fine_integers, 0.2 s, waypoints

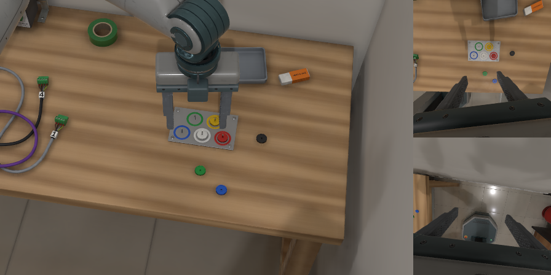R 634 53 295, 0 0 -100, 0 -100 0, 128. L 429 523 135, 0 -1 -100, 98 17 0, 80. Camera 516 -110 1152, -5 51 -86, 99 15 3
63382,5309,29531,31397,-13,-32,12800,42907,52288,13491,20155,24035,-45,7962

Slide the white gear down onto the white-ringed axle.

done
